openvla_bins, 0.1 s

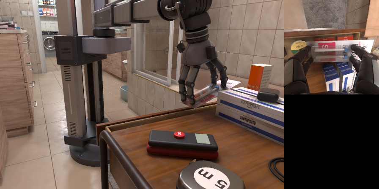R 183 -13 589, 25 87 42, 85 -40 34, 104, tips 18 -62 148, 18 58 148, -18 58 147, -18 -61 147. Camera 844, 1 -95 -30

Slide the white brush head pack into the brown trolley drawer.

128 128 128 128 128 128 181 128 128 128 128 128 128 128 128 128 128 128 128
